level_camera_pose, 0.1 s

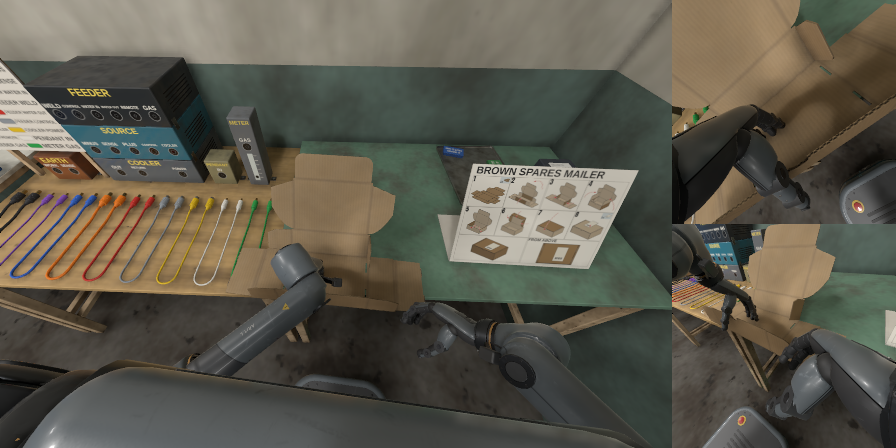R 181 593 135, -59 77 -22, -20 13 97, 56, tips 17 10 123, 27 83 125, 6 83 124, -16 84 121. L -62 645 267, -3 95 -29, -11 -30 -95, 96, tips 17 10 122, 29 -107 123, 6 -106 124, -18 -107 120. Base. Camera 1461, 0 79 61, 100 0 0
R545648284441577478480513597056t500500500i500500500m500500500r500500500 L484661317497595471489470405096t500500500i500500500m500500500r500500500 B500500500

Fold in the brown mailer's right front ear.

R541654284429570493496506600056 L483666316496593464490464407096t500499500m500480496
